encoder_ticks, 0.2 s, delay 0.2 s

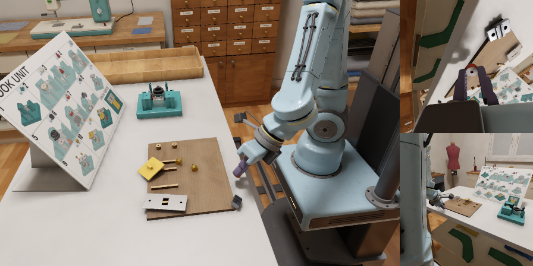R joints 31 8 79 138 -77 39 -41, 376 199 38, 55 0 -84, 61 68 40, 19. Torso joints 327. Camera 533 727 542, -8 -81 -59, -99 12 -3
2396,2138,2945,3620,1174,2497,1583,19,327

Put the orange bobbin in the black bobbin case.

2436,1996,2899,3607,1504,2381,1371,16,326
